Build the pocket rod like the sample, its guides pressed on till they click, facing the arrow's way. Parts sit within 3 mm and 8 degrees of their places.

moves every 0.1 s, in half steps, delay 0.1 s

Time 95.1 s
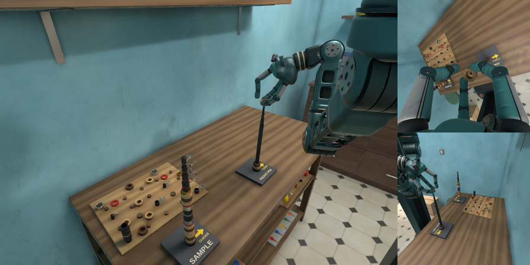C529 R554567437449585516581553476026t500482650i520512652m480512652e588583392

R500564500
R500558500
R500550500
R500542500499500499500
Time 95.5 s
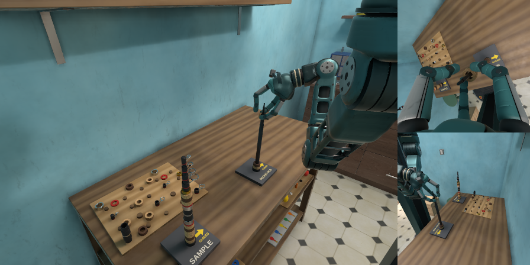C529 R554582437449585516581553476026t500482650i520512652m480512652e585592382

R501534501493500501500
R500528503487500504500
R501528504486500505500
R500530503486500505500
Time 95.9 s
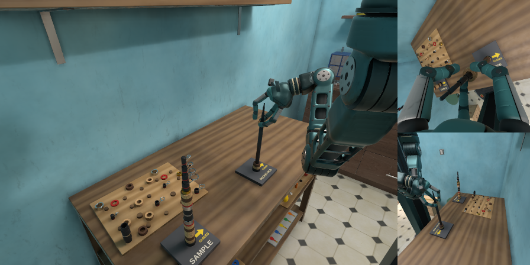C529 R554589438448585509580553472026t500482650i520512652m480512652e585593380

R501534501489500502500
R500536500
R500540500
R500542500
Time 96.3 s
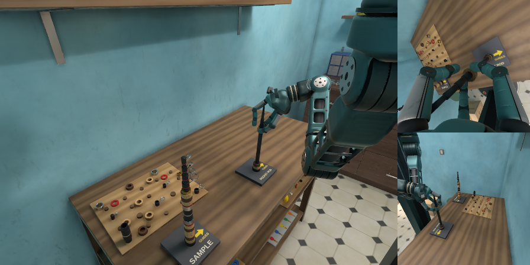C529 R554595438447584505580552469026t500482650i520511652m480512652e584594378

R500540500499500501500
R500538500496500501500
R500538500496500501500
R500538500
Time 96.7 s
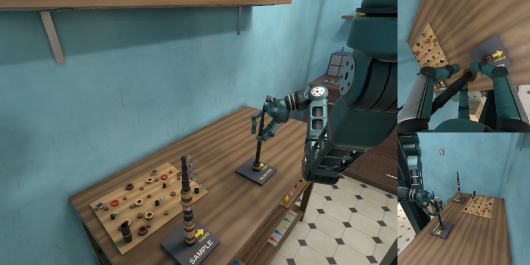C529 R554604438446584503579552468026t500482650i520511652m480512652e583596375

R500540500497502500500
R500540500
R500538500499500501500
R500542500497500503500
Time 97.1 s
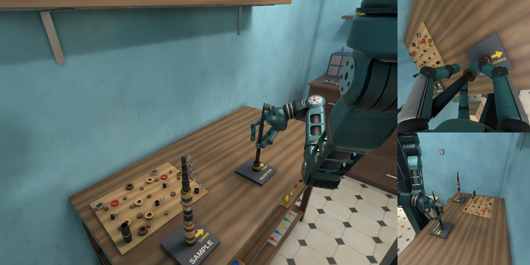C529 R554613438446584502579552467026t500482650i520511652m480512652e582597372

R500552500
R500562500
R500562500
R499554499
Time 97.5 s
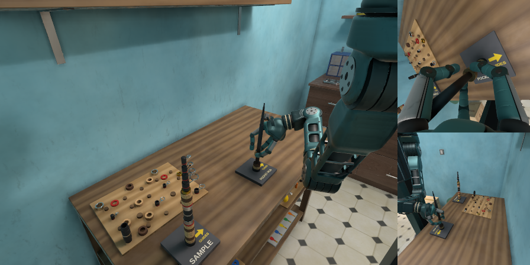C529 R554625438445583501578552467026t500482650i520511652m480512652e582598370

R500542500
R500528500
R500514500
hold
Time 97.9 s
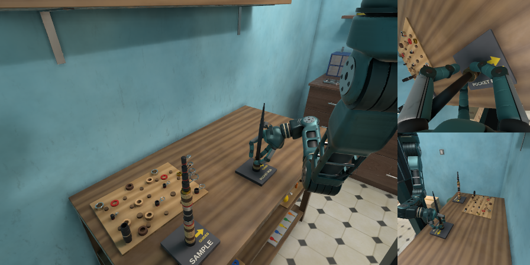C529 R554632438445583501578552467026t500482650i520511652m480512652e581599368

hold
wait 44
R500498500t500497500i497498498m504498498
Rt500491502i503502500m498501500
R500496500t500488502i506504500m495503500
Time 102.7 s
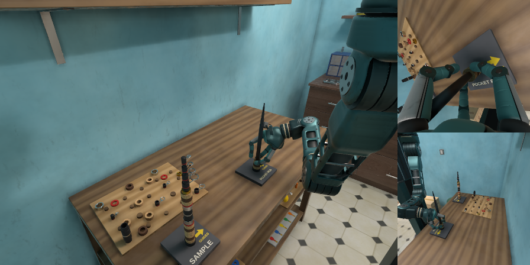C529 R554632438445584501579552467028t500481651i520512652m479512652e581599368

R503488500i506504501m494503500
R507476502
R515462505m498501500
R521450508
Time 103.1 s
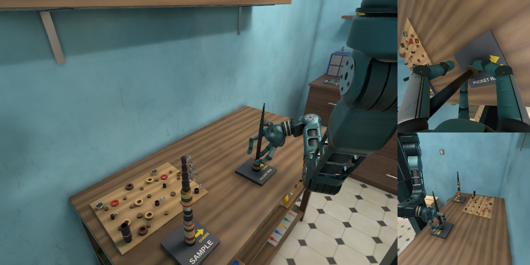C529 R556629438445584501579552467044t500470652i526515653m474515652e582599369

R525444510
R528440510
R529440509
R528440510501500499500
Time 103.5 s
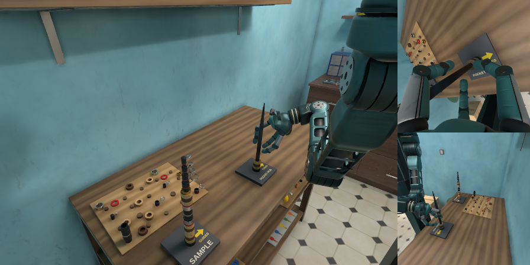C529 R561616440445584501578552467044t500470652i526515653m474515652e585596373

R523438517510500496500
R517436525520500493500
R507428534526498490500
R495418542528494489500
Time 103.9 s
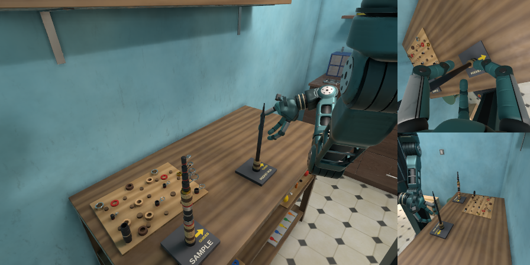C529 R566603445448585510581552472044t500470652i526515653m474515652e588593378

R479412548525490491500
R465412551522488494500
R453418550517486495500
R445420547513484496500
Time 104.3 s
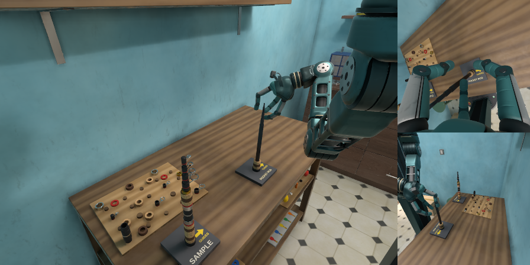C529 R561584456453585521585550487044t500470652i526515653m474515652e589585389

R435426542509482498500
R427432539504480499500
R417438534499480501500
R411446526491480502500
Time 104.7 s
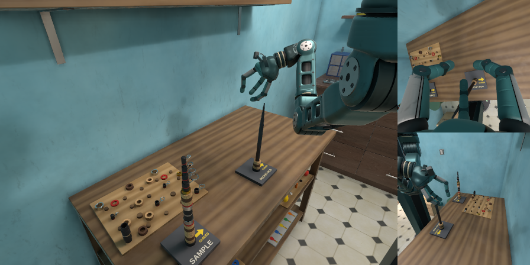C529 R544567465451585517587549503044t500470652i526515653m474515652e581569406

R401458516487478501500
R398472506484478501500
R397486490486478502500
R396498478491480502500
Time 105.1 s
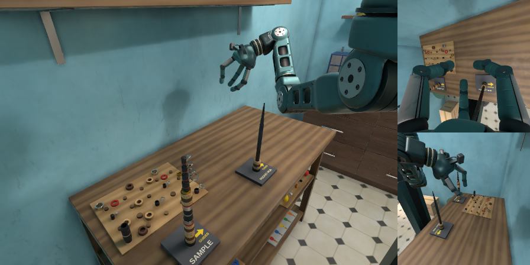C529 R525560467449586501586551511044t500470652i526515653m474515652e572558413

R400512466503482503500
R406524455512484505500
R415538447515486508500
R422544441517486509500
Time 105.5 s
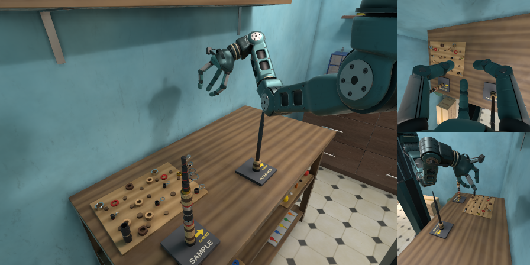C529 R501565457446584497581552526044t500470652i526515653m474515652e557562410

R431552435515486508500
R438556434512488508500
R446562431507490507500
R450564429504490507500
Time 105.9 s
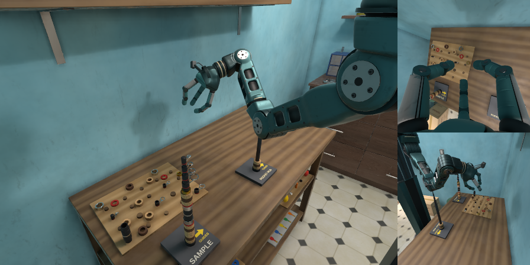C529 R488575445442582500576553537044t500470652i526515653m474515652e552573401

R454566428501490504500
R457566428498490504500
R459568427497490503500
R461570427496490501500
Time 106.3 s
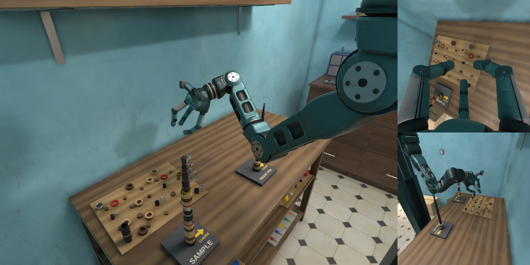C529 R477591427440580495571556543044t500470652i526515653m474515652e549587385

R464572427493490498500
R467570427492490497500
R467570427492490497500
R467572427490488495500
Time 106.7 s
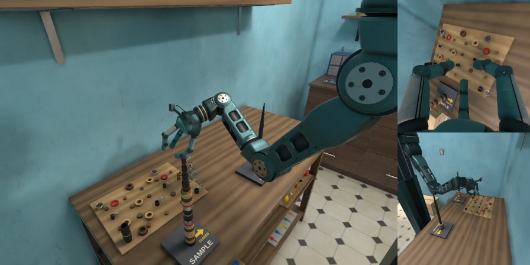C529 R470605413442580488569557545044t500470652i526515653m474515652e548592376

R466572429490488495500
R466570429489488494500
R464568430488488489500
R462564434486488488500
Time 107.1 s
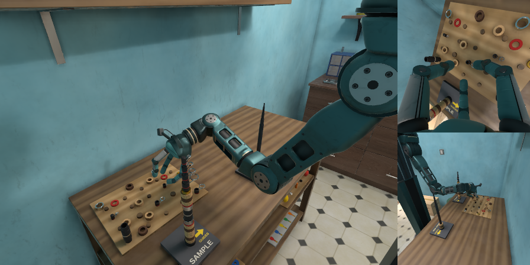C529 R462623395448582475567557547044t500470652i526515653m474515652e546595368

R465554443486486488500
R468544453487488485500
R472534466487490485500
R477524475488492487500
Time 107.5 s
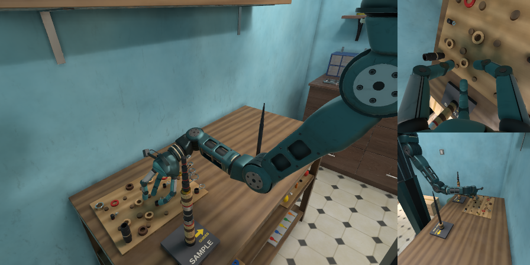C529 R456632384459583463569555547044t500470652i526515653m474515652e540593368

R487510485492496494500
hold
R501500501500500500500
R501500501
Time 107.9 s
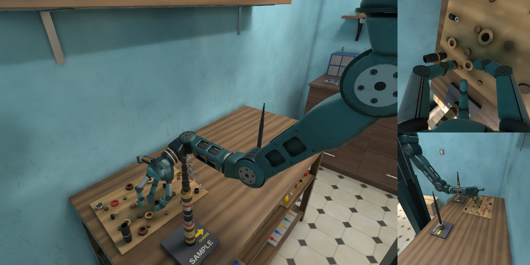C529 R454635382463583458570554547044t500470652i526515653m474515652e536590370

hold
hold
hold
R496512493
R489524485
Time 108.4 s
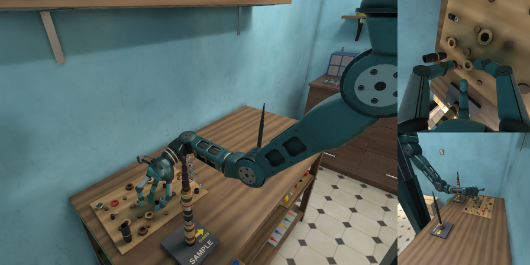C529 R453636381464583458570554547044t500470652i526515653m474515652e535590370

R485530484
R485528484
R488524487
R492518491
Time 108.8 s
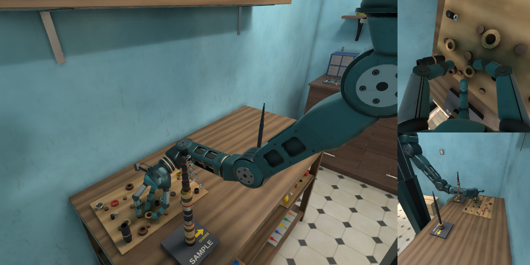C529 R451641378464583458570554547044t500470652i526515653m474515652e534590369

R496510496
hold
hold
R501504499t500506500i496498500m505497500
R501506499t500511500i491495500m510494500
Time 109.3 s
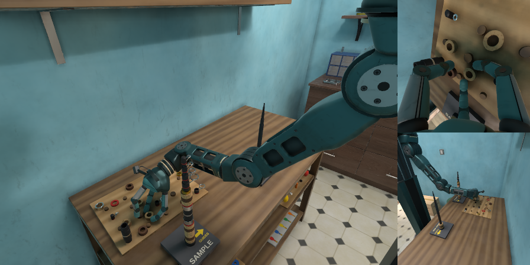C529 R450643377463583458570554547043t500470652i526515652m474515652e533589369

R501508499t500504500i498499500m503498500
R499506499t500504499i495497499m505497498
Rt500502498i495497498m506496497
Rt500505498i494496498m508495497
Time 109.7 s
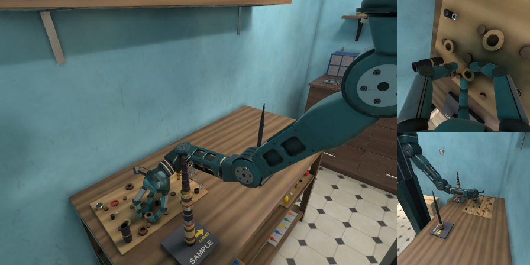C529 R450644377463583458570554547030t500478652i519511651m478512652e532589369

R501496499
R501488499
R500478500
R500472500
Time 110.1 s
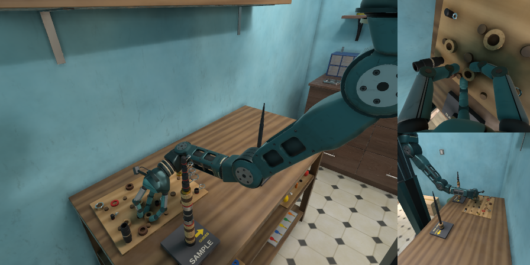C529 R450643377464583458570554547026t500482650i520511652m479512652e533589368

R500472500
R500476500
R500486500
hold
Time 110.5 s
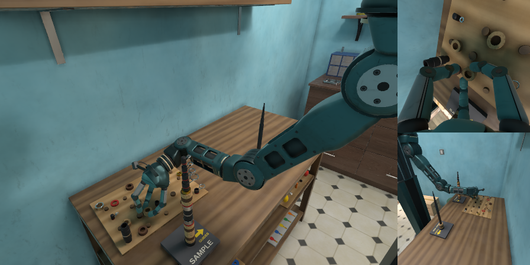C529 R450637377464583458570554547026t500482650i520511652m479512652e534590368

hold
hold
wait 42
R507482507
R518464517
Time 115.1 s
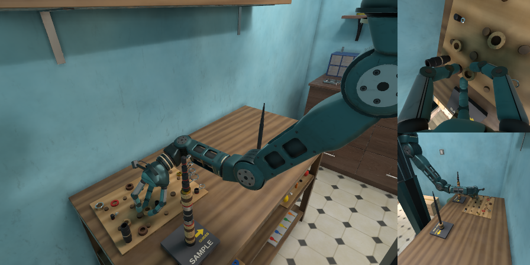C529 R450636377464583458570554547026t500482650i520511652m479512652e534590368

R530454527500504500500
R538446536500508500500
R549440545500512500500
R555434552500518500500
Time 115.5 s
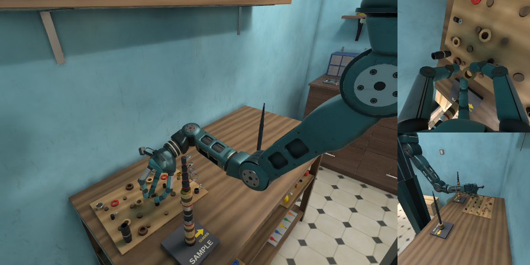C529 R457625384462583460572554544026t500482650i520511652m479512652e538592369

R562434557500522500500
R565436557501522501500
R568438555503522500500
R568438555503524500500
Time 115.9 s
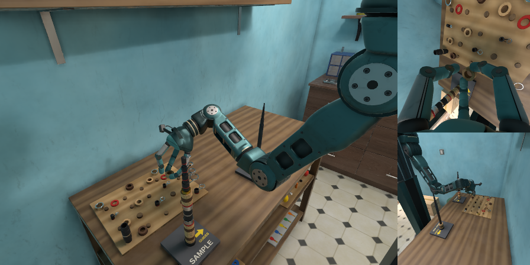C529 R472609398454583469578554531026t500482650i520511652m479512652e548595371

R571440555500524500500
R574442552500524500500
R575440551501522499500
R575442548501522499500
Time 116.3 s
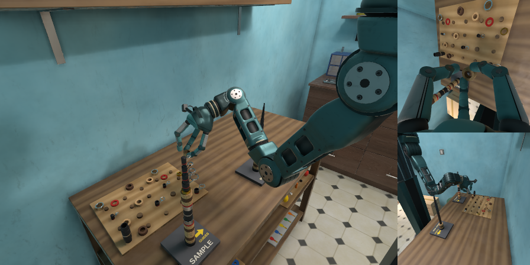C529 R486598408450583478582554518026t500482650i520511652m479512652e553595374

R577442547503524500500
R578444545503524500500
R580444544501524499500
R583444541501522499500
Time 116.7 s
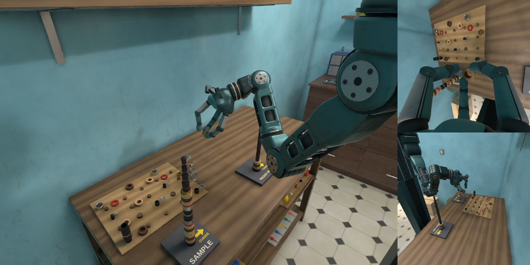C529 R503585419446584488584554504026t500482650i520511652m479512652e560593380

R584446540501522499500
R586448539501524499500
R587448534503524500500
R588450532503524500500
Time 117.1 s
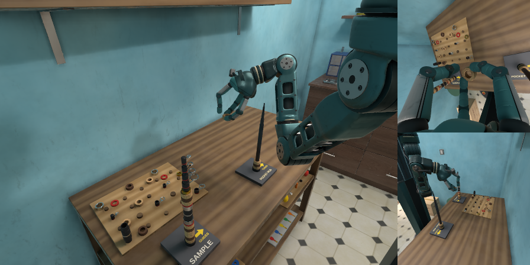C529 R522573428446584499583554490026t500482650i520511652m479512652e568589387

R588452529501522499500
R588456526500520500500
R580464523500516500500
R570472518501510499500
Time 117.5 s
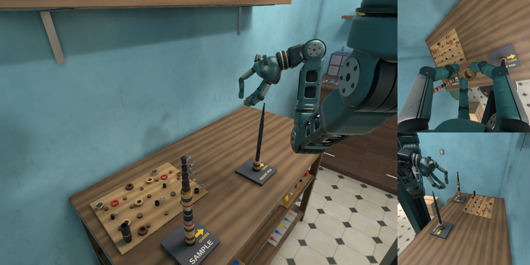C529 R543562435446584510580555476026t500482650i520511652m479512652e583582395

R556482511501506499500
R545492508
R531504504499502499500
R520514504
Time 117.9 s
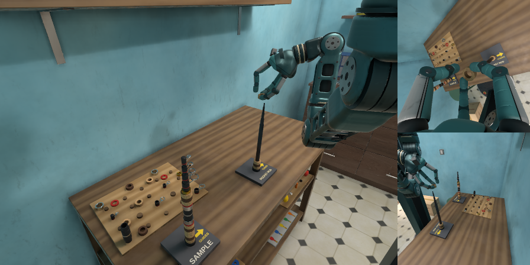C529 R553560437447584512580554474026t500482650i520511652m479512652e589580396

R510528502
R503542500
R499556499
R499564499
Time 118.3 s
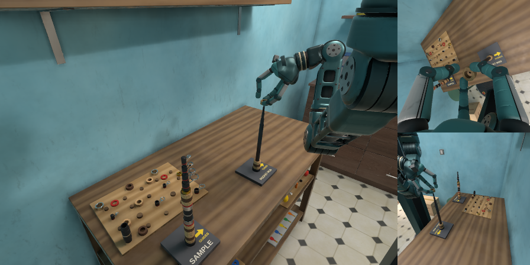C529 R555567437447584511580554473026t500482650i520511652m479512652e589583392

R500566500
R500560500
R500550500
R500542500
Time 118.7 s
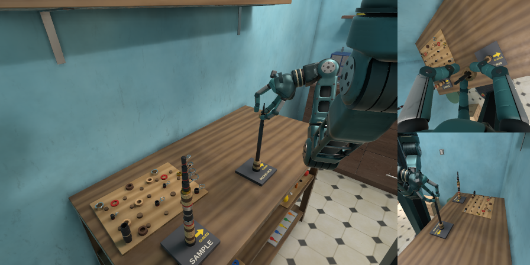C529 R555581437447584511580554473026t500482650i520511652m479512652e587590384

R499534501496500501500
R499528501492500500500
R501532501492500500500
R501542501493500501500
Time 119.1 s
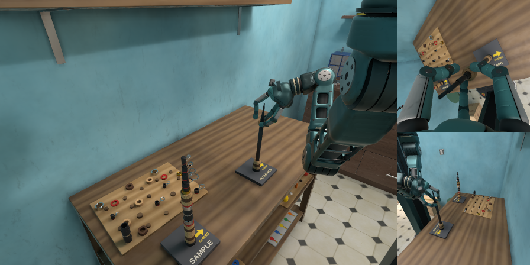C529 R555588437447584508580553471026t500482650i520511652m480512652e585592380

R500546500493500501500
R500548500
R500550500497500500500
R500548500497500500500
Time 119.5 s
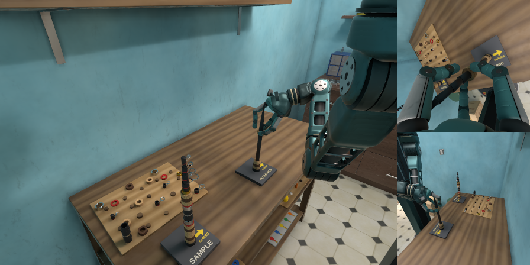C529 R555598437446584504580552469026t500482650i520511652m480512652e584595377

R500548500497500500500
R500550500497502500500
R500550500496502501500
R500550500497500500500
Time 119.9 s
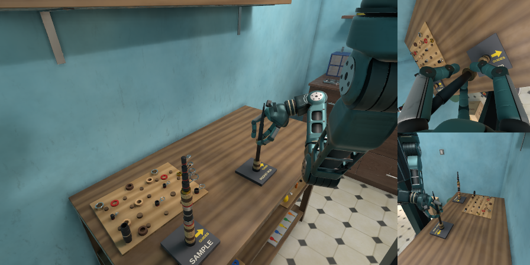C529 R555609438446584502579552467026t500482650i520511652m480512652e583597373

R500556500499500499500
R499562499
R500560500500500500500
R500552500
